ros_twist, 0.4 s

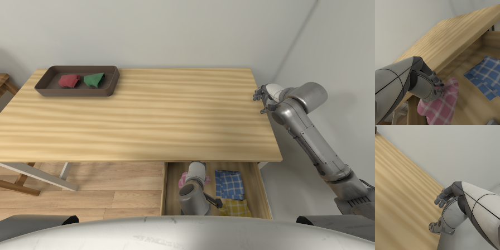R 590 -319 991, 16 2 -99, 98 14 17, 51, tips 13 17 134, 25 84 135, 7 84 135, -11 84 132. L 328 -52 818, 10 -2 -99, -98 16 -11, 1, tips 16 -37 135, 25 -53 135, 6 -56 136, -11 -52 131. Base. Head 0 56. Camera 124 -2 1521, 56 0 -83, 0 -100 0

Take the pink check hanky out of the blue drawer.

right_twist: {linear: {x: 0.000, y: 0.000, z: 0.000}, angular: {x: 0.00, y: 0.00, z: 0.00}}
right_gripper: {position: 0.051}
right_thumb: {thumb_x: 0.000, thumb_y: 0.000, thumb_z: 0.000}
right_index: {index_x: 0.000, index_y: 0.000, index_z: 0.000}
right_middle: {middle_x: 0.000, middle_y: 0.000, middle_z: 0.000}
right_ring: {ring_x: 0.000, ring_y: 0.000, ring_z: 0.000}
left_twist: {linear: {x: 0.002, y: 0.011, z: 0.056}, angular: {x: -0.02, y: -0.06, z: -0.14}}
left_gripper: {position: 0.000}
left_thumb: {thumb_x: 0.000, thumb_y: 0.000, thumb_z: 0.000}
left_index: {index_x: 0.000, index_y: 0.000, index_z: 0.000}
left_middle: {middle_x: 0.000, middle_y: 0.000, middle_z: 0.000}
left_ring: {ring_x: 0.000, ring_y: 0.000, ring_z: 0.000}
cmd_vel: {linear: {x: 0.000, y: 0.000}, angular: {z: 0.000}}
head: {pan: 0.00, tilt: 0.00}
